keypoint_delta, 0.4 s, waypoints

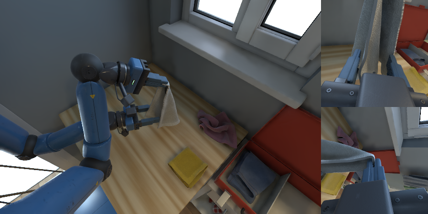R 5 351 365, 84 46 27, 44 -89 14, 3. L -28 529 360, 96 10 27, 27 0 -96, 55. Base. Camera 1472, 0 80 60, 100 1 0

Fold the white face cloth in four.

R500500500498504499502496501 L500500500500500500500500500 B500500500
